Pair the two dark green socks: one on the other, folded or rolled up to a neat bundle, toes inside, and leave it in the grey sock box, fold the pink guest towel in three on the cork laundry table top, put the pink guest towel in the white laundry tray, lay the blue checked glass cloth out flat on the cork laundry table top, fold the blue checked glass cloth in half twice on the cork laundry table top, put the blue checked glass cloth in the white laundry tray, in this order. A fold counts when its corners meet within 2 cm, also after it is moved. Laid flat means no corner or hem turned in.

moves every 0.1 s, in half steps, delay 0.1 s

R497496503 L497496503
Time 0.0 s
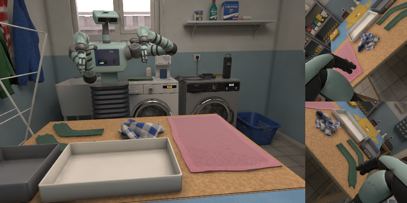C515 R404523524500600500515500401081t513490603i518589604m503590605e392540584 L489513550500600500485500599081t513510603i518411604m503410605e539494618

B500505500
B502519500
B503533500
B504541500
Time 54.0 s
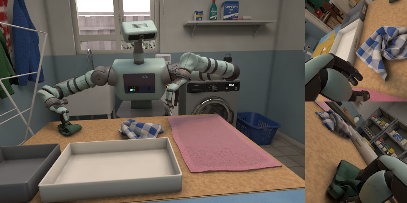C515 R402580452526594476568465436005t513514604i517532601m505533602e351559543 L522555442500600500567500574020t513477604i518444605m504444605e602527492

hold
Rt501517497
Rt501518497
R504508499
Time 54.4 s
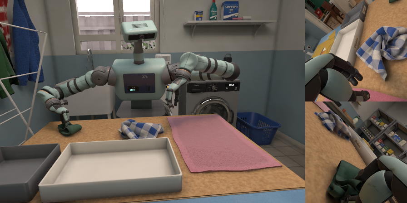C515 R402580452527593475568463437005t513516604i517532601m505533602e351560544 L522554442500600499567500574020t513477604i518444605m504444605e602526492

R507496495497502497500
R512478491494502494500
R516458490493504492500
R516446490492506490500
R516444492490504491500
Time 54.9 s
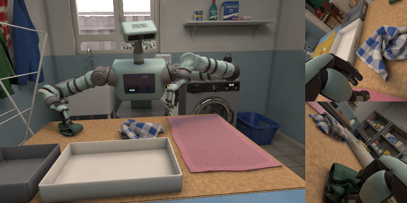C515 R404576449529591472566459436004t513518604i517533602m505534603e351560542 L522555442500600500567500574020t513477604i518444605m504444605e602526492

R514448493491504493500
R509466495494504494500
R504486499
hold
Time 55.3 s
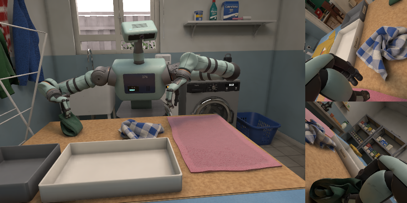C515 R407566447533588465561452437004t513518604i517534602m505535603e351558541 L522554442500600500567500574020t513477604i518444605m504444605e602526492

R501498502
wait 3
R501500502
hold
hold
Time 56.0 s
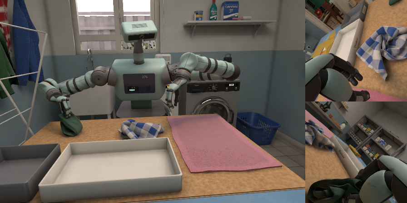C515 R407565447534587465561451437004t513518604i517534602m505535603e351558541 L522555442500600500567500574020t513477604i518444605m504444605e602526492

R505482479500506500500
R510464456499512498500
R513452442497518499500m499497498
R513448436496520499500t502515496e498456437
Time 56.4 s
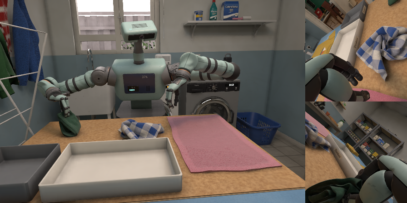C515 R408562442533587464557451434004t512518604i517534602m505535603e350555536 L522554442500600500567500574020t513477604i518444605m504444605e602526492

R511448432495522498500e505464432
R510450428495524498500e512476428
R504456422495524498500
R498464418495524498500
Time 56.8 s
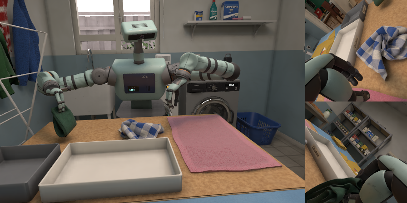C515 R410552426527586457546449427003t512518604i517534602m505535603e350546522 L522555442500600500567500574020t513477604i518444605m504444605e602526492

R492474414496526499500
R485482412496526499500
R481492411494526500500
R476500411494526500500
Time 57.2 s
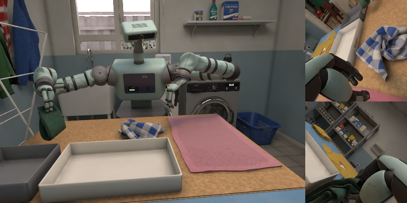C515 R408546407520585451531447421003t512518604i517534602m505535603e356547506 L522555442500600500567500574020t513477604i518444605m504444605e602526492

R474502410496526499500
R472504410496526499500
R472504412494526500500
R474504416494526500500
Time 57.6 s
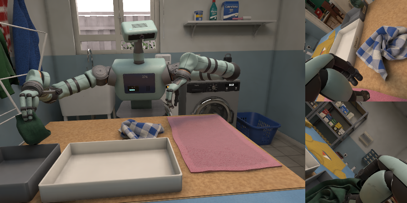C515 R402547386511583445515444418003t511519604i517534602m505535603e366551492 L522555442500600500567500574020t513477604i518444605m504444605e602526492

R480504433496522499500
R485502454496516501500
R492498477
R498496494
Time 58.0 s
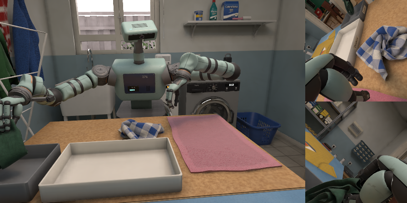C515 R397549371502582442503442419003t511519604i517534602m505535604e376551482 L522555442500600500567500574020t513477604i518444605m504444605e602526492

hold
hold
hold
hold
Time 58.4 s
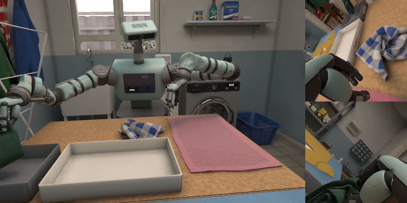C515 R396548370501581442502442419003t511519604i517534602m505535604e377551482 L522555442500600500567500574020t513477604i518444605m504444605e602526492

hold
hold
hold
hold
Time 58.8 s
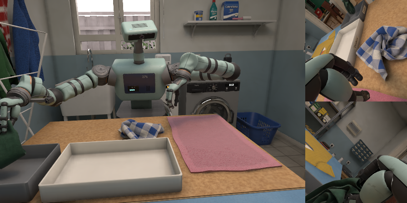C515 R396549370501581442502442419003t511519604i517534602m505535604e377551482 L522555442500600500567500574020t513477604i518444605m504444605e602526492

hold
hold
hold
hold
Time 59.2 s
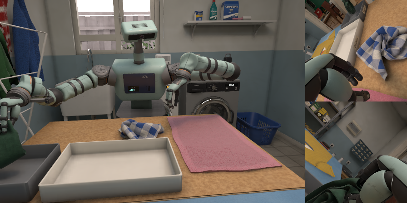C515 R396549370501581442502442419003t511519604i517534602m505535604e377551482 L522555442500600500567500574020t513477604i518444605m504444605e602526492

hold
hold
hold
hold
